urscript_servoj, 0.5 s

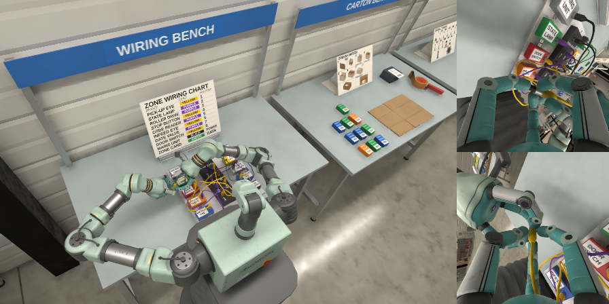R joints 66 27 -61 109 -110 75 -39, 452 66 176, -4 78 -62, 0 -62 -78, 20, tips 0 -17 147, 15 9 147, -16 10 147. L joints 83 50 -84 115 -92 67 11, 450 88 150, 0 -65 -76, 87 -38 32, 14, tips 0 17 131, 13 -6 132, -13 -7 132. Torso joints 373. Base. Camera -242 334 1332, 49 -40 -77, -54 -84 9
servoj([1.1573, 0.4739, -1.0614, 1.9082, -1.9179, 1.3129, -0.6833]) # right
rq_move(220) # right
set_thumb([0.000, -0.017, 0.147]) # right
set_index([0.015, 0.009, 0.147]) # right
set_middle([-0.016, 0.010, 0.147]) # right
servoj([1.4561, 0.8713, -1.4617, 1.9984, -1.6120, 1.1686, 0.1881]) # left
rq_move(230) # left
set_thumb([0.000, 0.017, 0.131]) # left
set_index([0.013, -0.006, 0.132]) # left
set_middle([-0.013, -0.007, 0.132]) # left
set_torso([0.373])
set_base([0.000, 0.000, 0.0000])

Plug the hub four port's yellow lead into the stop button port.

rq_move(255) # right
set_thumb([0.000, -0.015, 0.147]) # right
set_index([0.011, 0.007, 0.147]) # right
set_middle([-0.011, 0.006, 0.147]) # right
rq_move(255) # left
set_thumb([0.000, 0.008, 0.125]) # left
set_index([0.011, -0.003, 0.131]) # left
set_middle([-0.006, 0.002, 0.126]) # left
set_base([0.000, 0.000, -0.0001])
